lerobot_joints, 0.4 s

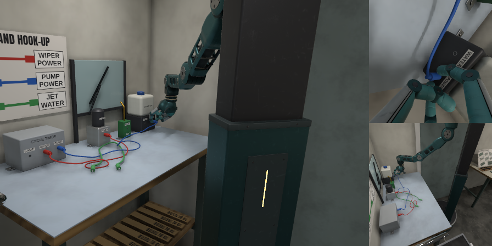R joints -2 42 44 0 -86 -36, 665 79 52, 50 40 -77, 60 48 64, 34, tips 0 29 104, 20 11 151, -20 11 152. Torso joints 726. Base. Camera -666 398 391, 91 -33 -24, -33 -94 5
{"j1.pos": -2.4, "j2.pos": 42.0, "j3.pos": 43.6, "j4.pos": -0.2, "j5.pos": -85.8, "j6.pos": -36.4, "grip.pos": 23, "thumb_x.pos": 0.0, "thumb_y.pos": 29.4, "thumb_z.pos": 104.3, "index_x.pos": 19.8, "index_y.pos": 11.4, "index_z.pos": 151.0, "middle_x.pos": -19.9, "middle_y.pos": 11.5, "middle_z.pos": 151.7, "t1.pos": 726.0, "forward.pos": 0.0, "left.pos": 0.0, "turn_left.pos": 0.0}

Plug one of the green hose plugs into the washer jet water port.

{"j1.pos": -2.3, "j2.pos": 41.0, "j3.pos": 47.2, "j4.pos": -0.2, "j5.pos": -88.5, "j6.pos": -36.4, "grip.pos": 22, "thumb_x.pos": 0.0, "thumb_y.pos": 29.5, "thumb_z.pos": 106.3, "index_x.pos": 19.1, "index_y.pos": 10.7, "index_z.pos": 152.5, "middle_x.pos": -18.8, "middle_y.pos": 11.2, "middle_z.pos": 151.8, "t1.pos": 726.0, "forward.pos": 0.2, "left.pos": 0.0, "turn_left.pos": 0.0}
